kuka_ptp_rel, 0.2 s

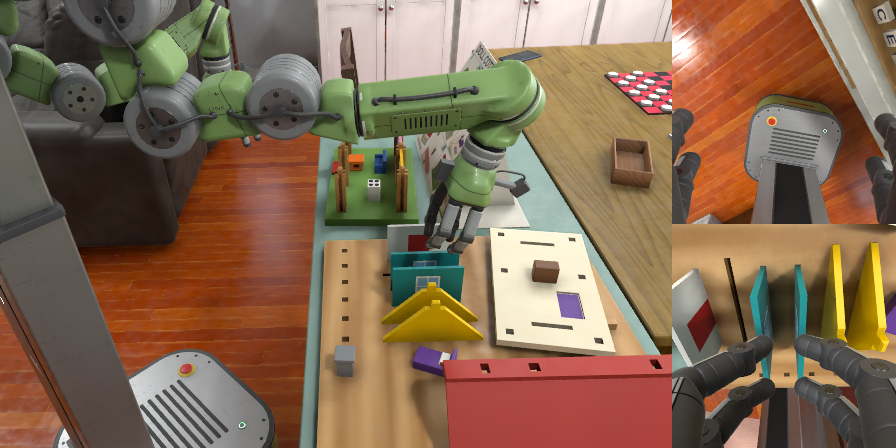R joints 48 8 77 10 119 149 -153, 368 -515 145, -20 22 -95, -72 -70 -1, 14, tips 19 -15 147, 18 15 146, -18 16 147, -18 -15 147. L joints -13 -38 78 73 121 147 -126, 401 123 127, 0 0 -100, 17 -98 0, 126, tips 18 74 147, 18 -74 147, -18 -74 147, -18 74 147. Torso joints 701. Base. Camera -244 -920 679, 56 60 -57, 71 -70 -4

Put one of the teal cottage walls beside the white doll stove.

R: PTP_REL {A1 1.54, A2 3.33, A3 -5.89, A4 0.61, A5 1.65, A6 -2.77, A7 0.36}
R: GRIP(14.4)
L: PTP_REL {A1 0.06, A2 0.04, A3 -0.04, A4 -0.02, A5 0.05, A6 -0.04, A7 -0.02}
